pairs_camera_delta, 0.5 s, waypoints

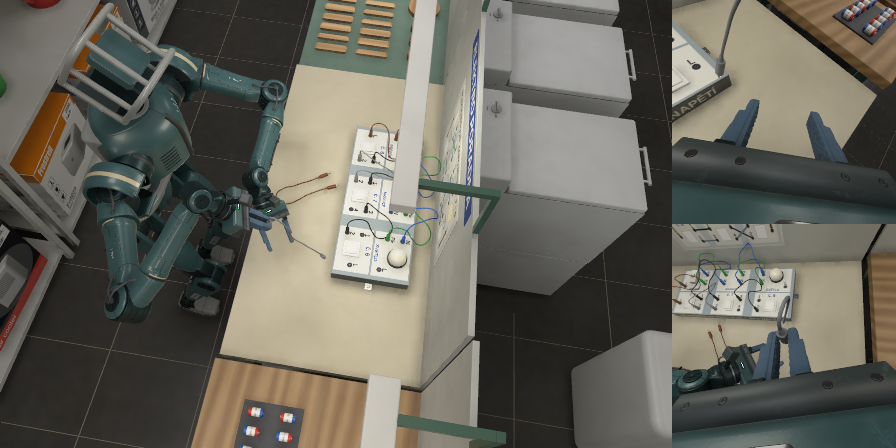R -179 -2 1324, 66 29 69, 11 87 -47, 12. L -170 58 1582, 34 92 19, -90 38 -23, 60. Base. Camera 1572, 3 -47 -88

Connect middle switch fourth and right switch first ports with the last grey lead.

R: position x=-1 y=-3 z=-9 rotation rx=+0.4 ry=+0.1 rz=-2.8 grip=-12 | L: position x=-1 y=+3 z=-1 rotation rx=+0.0 ry=+0.2 rz=+0.3 | base forward=+0 left=+0 turn_left=+0.0
